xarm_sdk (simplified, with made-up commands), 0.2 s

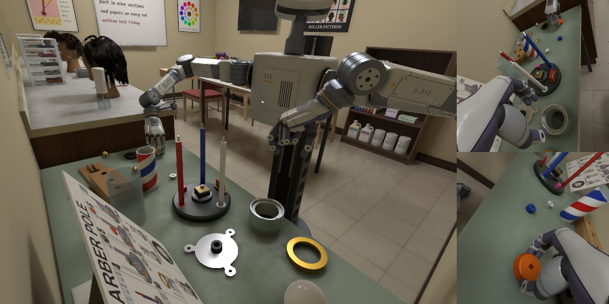R 421 -379 18, 7 -3 -100, 38 93 0, 43, tips 15 17 124, 24 74 126, 6 75 126, -10 40 62, -21 40 56. L 422 222 224, 0 0 -100, -44 90 0, 49, tips 16 -15 124, 24 -79 125, 6 -79 126, -10 -40 66, -22 -39 59. Base. Camera 932 446 470, -69 -58 -44, -66 75 5
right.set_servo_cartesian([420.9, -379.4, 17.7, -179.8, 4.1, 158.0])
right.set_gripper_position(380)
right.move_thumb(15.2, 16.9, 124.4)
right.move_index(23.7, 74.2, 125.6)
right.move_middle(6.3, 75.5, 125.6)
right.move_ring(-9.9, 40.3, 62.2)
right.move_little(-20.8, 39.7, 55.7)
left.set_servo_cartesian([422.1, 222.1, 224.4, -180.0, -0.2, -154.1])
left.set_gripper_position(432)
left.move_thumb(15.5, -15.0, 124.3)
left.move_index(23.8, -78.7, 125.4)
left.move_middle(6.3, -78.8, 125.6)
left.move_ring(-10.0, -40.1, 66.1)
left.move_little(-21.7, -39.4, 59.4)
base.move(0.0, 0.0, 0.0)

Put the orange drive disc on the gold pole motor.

right.set_servo_cartesian([420.9, -379.4, 18.1, -179.7, 4.1, 158.0])
right.set_gripper_position(247)
right.move_thumb(16.2, 31.0, 122.5)
right.move_index(22.8, 66.5, 124.5)
right.move_middle(6.3, 66.6, 123.3)
right.move_ring(-9.9, 40.3, 59.2)
right.move_little(-20.0, 39.1, 54.3)
left.set_servo_cartesian([422.2, 222.0, 224.4, -180.0, -0.2, -154.1])
left.move_thumb(15.6, -15.0, 124.3)
left.move_index(23.7, -79.1, 125.4)
left.move_middle(6.2, -79.2, 125.6)
left.move_ring(-10.3, -40.1, 65.5)
left.move_little(-21.6, -38.7, 58.7)
